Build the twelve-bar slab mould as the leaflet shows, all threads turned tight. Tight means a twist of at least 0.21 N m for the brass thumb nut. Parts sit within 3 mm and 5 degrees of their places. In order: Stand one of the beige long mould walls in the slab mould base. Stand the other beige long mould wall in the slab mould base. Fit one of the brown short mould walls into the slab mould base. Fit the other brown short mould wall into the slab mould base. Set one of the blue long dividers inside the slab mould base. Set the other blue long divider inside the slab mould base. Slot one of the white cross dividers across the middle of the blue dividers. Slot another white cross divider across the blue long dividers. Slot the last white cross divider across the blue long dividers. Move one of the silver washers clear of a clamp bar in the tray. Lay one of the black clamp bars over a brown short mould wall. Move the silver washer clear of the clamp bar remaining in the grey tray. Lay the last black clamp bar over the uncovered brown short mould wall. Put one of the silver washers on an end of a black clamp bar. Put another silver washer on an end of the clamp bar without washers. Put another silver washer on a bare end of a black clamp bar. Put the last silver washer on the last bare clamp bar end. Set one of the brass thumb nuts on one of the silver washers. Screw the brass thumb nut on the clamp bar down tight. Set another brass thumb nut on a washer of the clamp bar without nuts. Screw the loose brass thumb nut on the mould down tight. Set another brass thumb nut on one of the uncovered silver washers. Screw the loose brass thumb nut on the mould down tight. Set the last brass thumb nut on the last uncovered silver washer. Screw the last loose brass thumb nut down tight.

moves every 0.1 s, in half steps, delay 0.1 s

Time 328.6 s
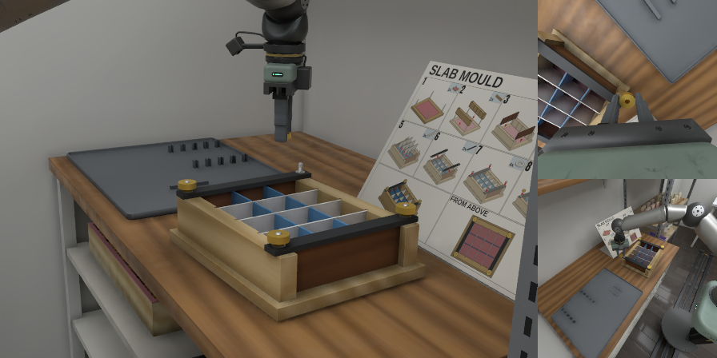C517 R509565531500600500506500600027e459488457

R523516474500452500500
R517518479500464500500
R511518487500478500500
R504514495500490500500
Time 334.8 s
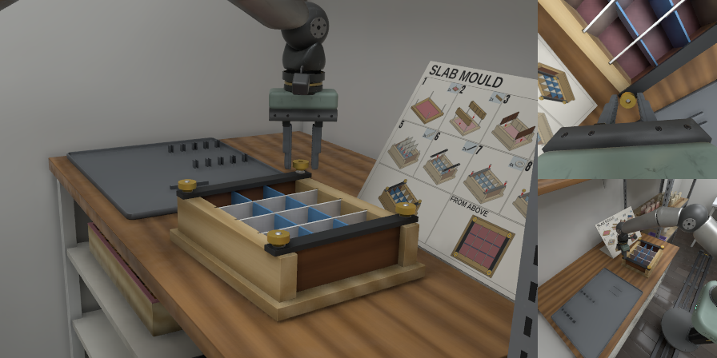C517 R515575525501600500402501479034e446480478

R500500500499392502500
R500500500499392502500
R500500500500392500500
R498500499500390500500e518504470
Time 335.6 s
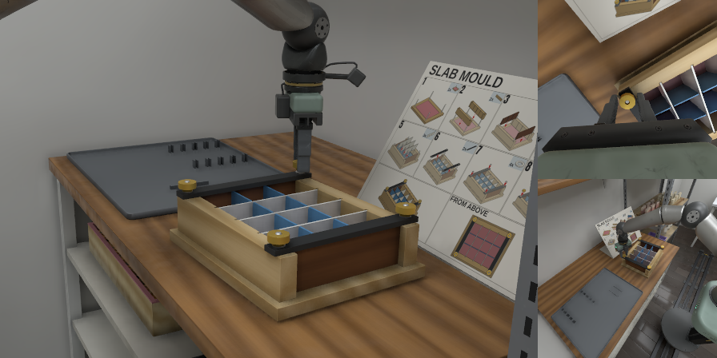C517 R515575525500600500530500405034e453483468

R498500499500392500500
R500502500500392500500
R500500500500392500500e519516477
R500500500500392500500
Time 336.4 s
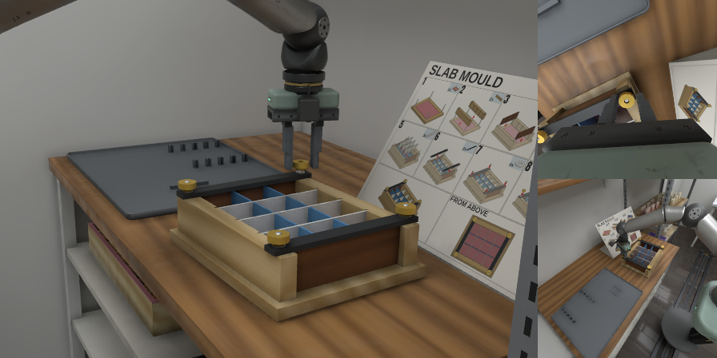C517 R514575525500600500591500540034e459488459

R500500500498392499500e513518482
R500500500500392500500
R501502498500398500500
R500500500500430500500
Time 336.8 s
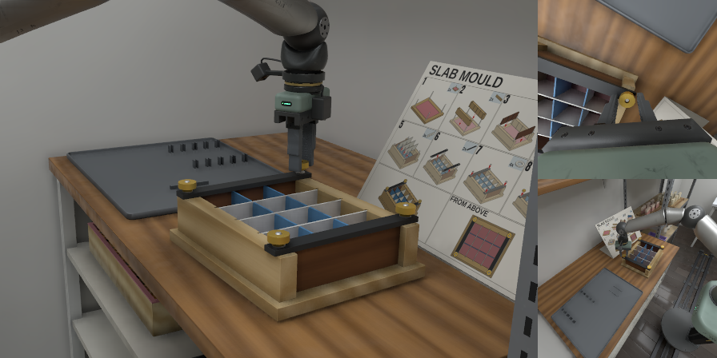C517 R515575525501600500533500594034e461491456

R500500500500466500500
R500500500500488500500
hold
hold
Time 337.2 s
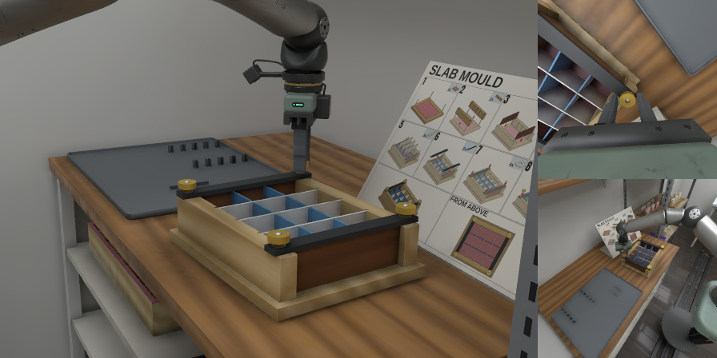C517 R515575525501600500518500598034e462492455

R500500500500500500466
hold
R500500500
hold
R500500500500508500500
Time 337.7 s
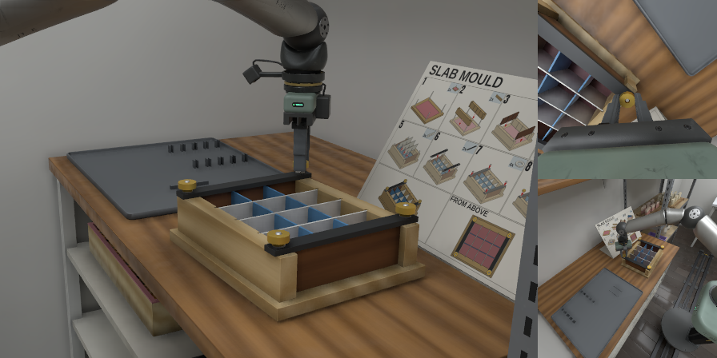C517 R514575525501600500518500598025e462492455

R500500500500546500500
R500500500500588500500
R500500500500606500500
R500500500500608500500e491490512
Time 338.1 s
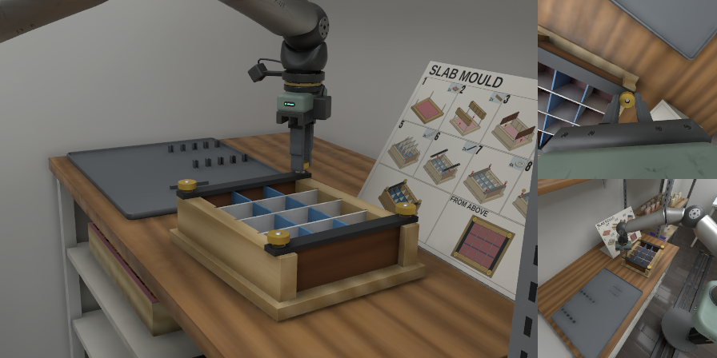C517 R514575525501600500551500586025e460490457

R502500501500608500500
R502500501500610500500
R502500501501610498500
R501500503501608498500
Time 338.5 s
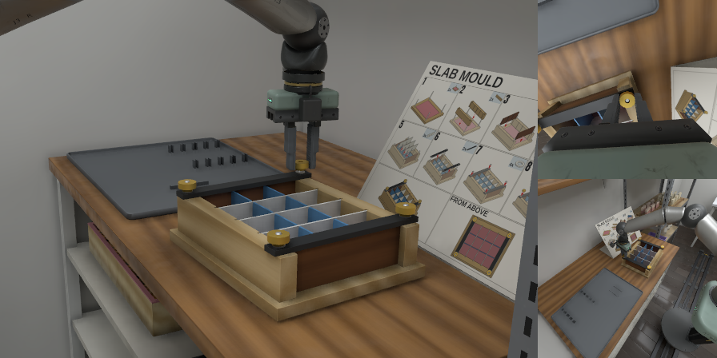C517 R514575524500600499598500520025e458487460

R504500501501608498500
R504500501501610498500
R504500501501610498500e490490515
R504500501501608498500
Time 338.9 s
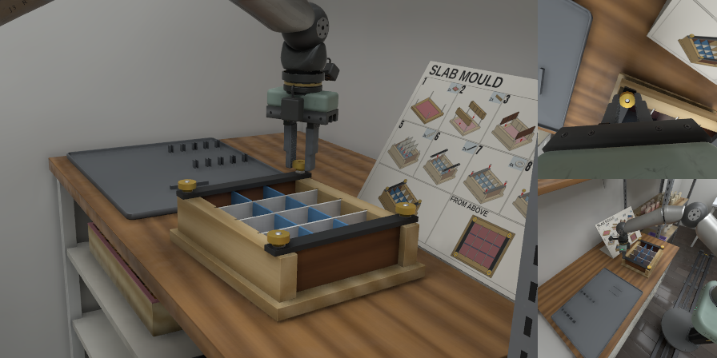C517 R514575525500600500574500432025e454484465

R504500501501608498500
R504500501501608498500
R504500500501608498500
R504500500499610497500
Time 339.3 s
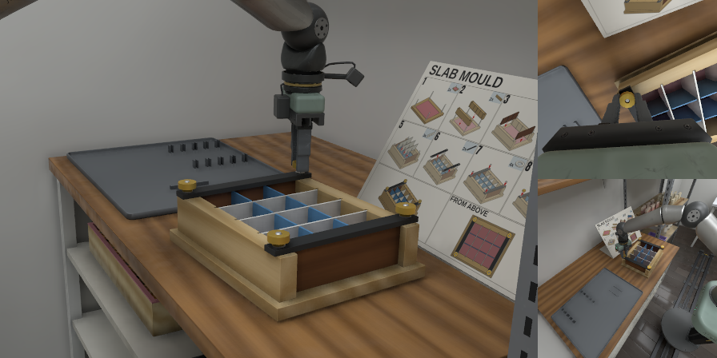C517 R514575525500600500500500400025e451481470

R504500500499610497500
R504498500501610498500e488496519
R505498498500608500500
R505498498498608499500
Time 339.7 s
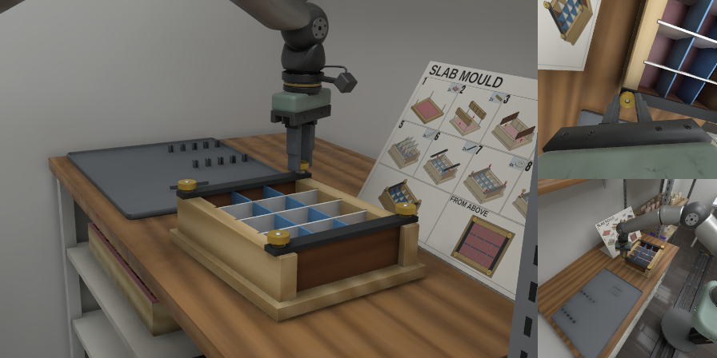C517 R514575525500600500425500434025e448481475

R505498498499610497500
R503498497499610497500
R503498497498608499500
R503498497498606499500
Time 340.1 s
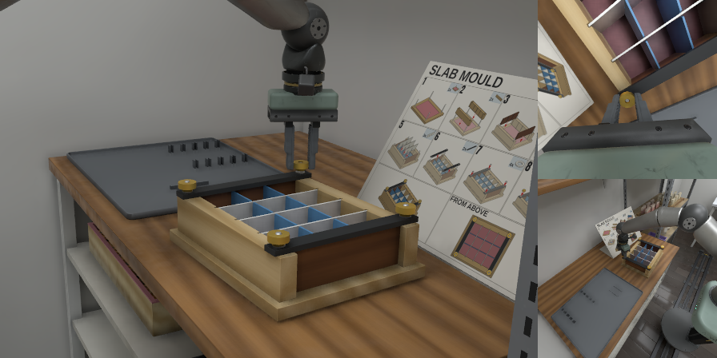C517 R514575525500600500401500511025e444480481

R503498497499600497500e489498517
R501498498498586499500
R501498498500550500500
hold
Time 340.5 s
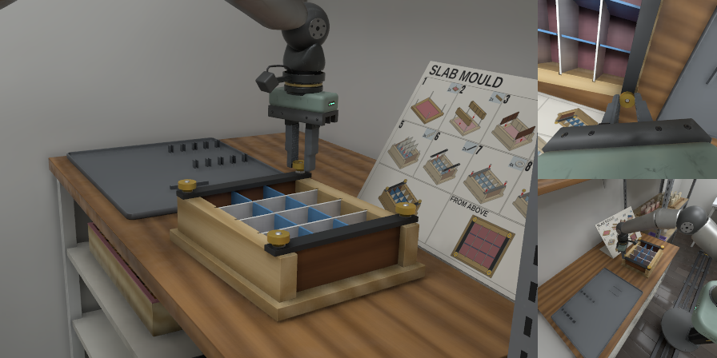C517 R514575525500600500430500572025e442480484

R501498498498502499500
hold
hold
R501498498500500500510
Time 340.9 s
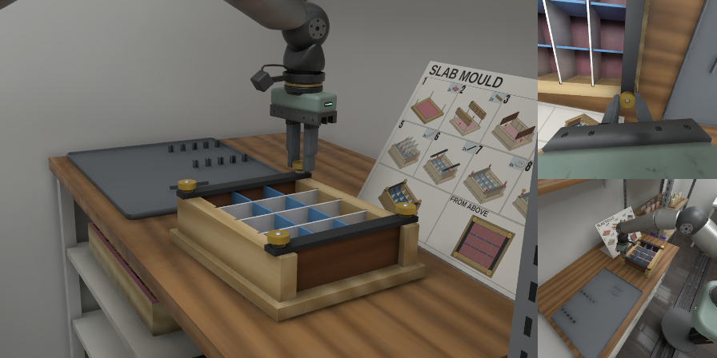C517 R514575525500600500432500574025e442480484

R501498498500500500509
hold
hold
R499502502500492500500
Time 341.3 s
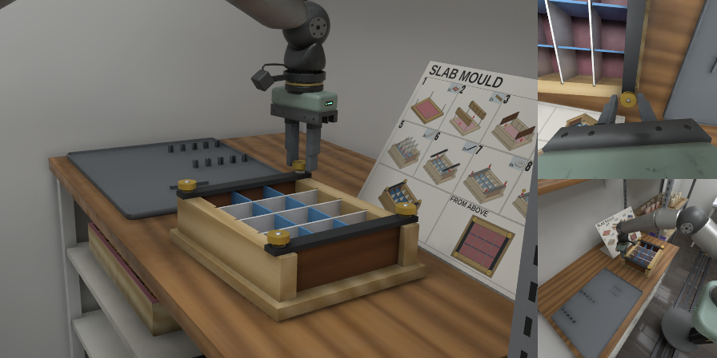C517 R515575525500600500432500574034e442480484

R500502500500454500500
R500500500500412500500
R501500498500394500500
R500500500500392500500
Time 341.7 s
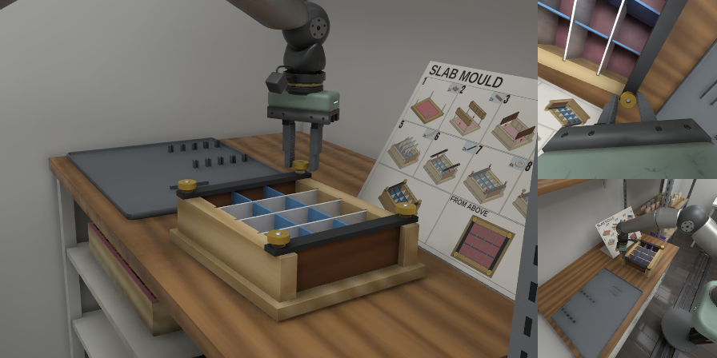C517 R515575525500600500403500526034e444480481

R500500500500392500500
R500500500500392500500
R500500500500392500500e517502472
R500500500500392500500
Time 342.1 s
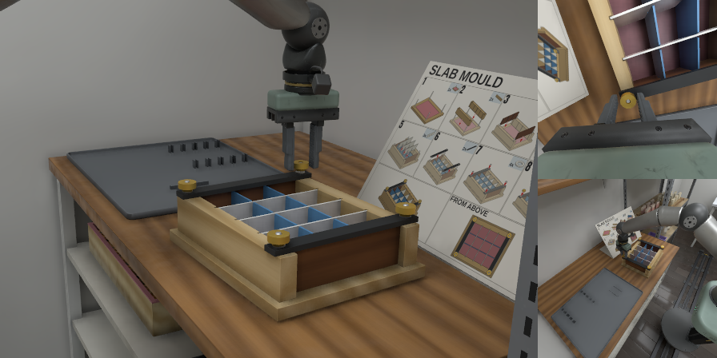C517 R515575525500600500411500455034e446480477

R500500500500392500500
R500500500500390500500
R500500500499390502500
R500500500497392501500
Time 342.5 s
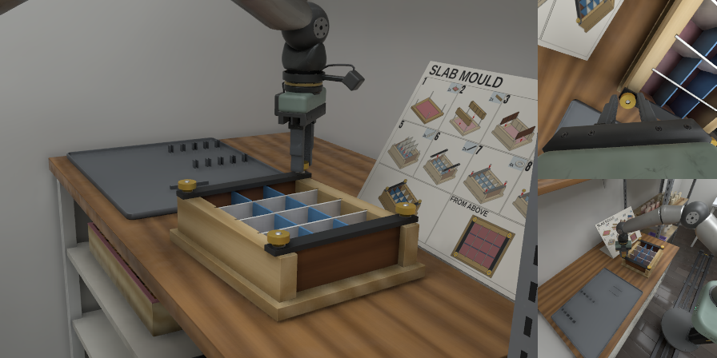C517 R515575525500600500474500403034e450481472

R500500500500392500500e516510476
R498500499500392500500
R501500498500392500500
R499500502500392500500
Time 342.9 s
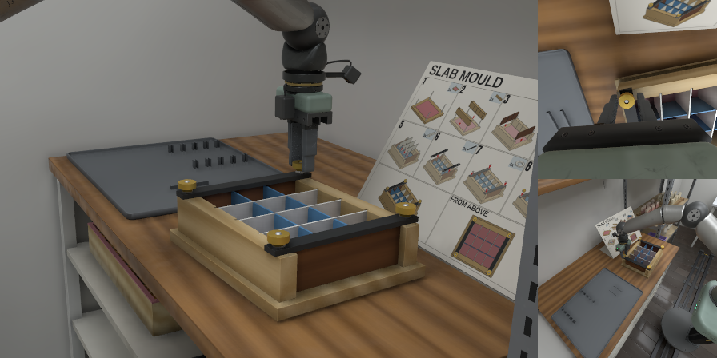C517 R515575525500600500562500422034e454483466

R500500500500392500500
R500500500500392500500e517516477
R500500500500392500500
R500500500500392500500
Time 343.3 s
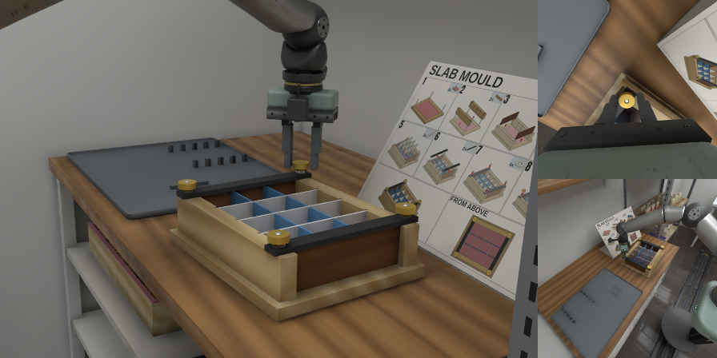C517 R515575525500600500600500494034e457486461

R500500500500390500500
R500502500498390499500
R500502500498392499500
R500500500500392500500e513518482
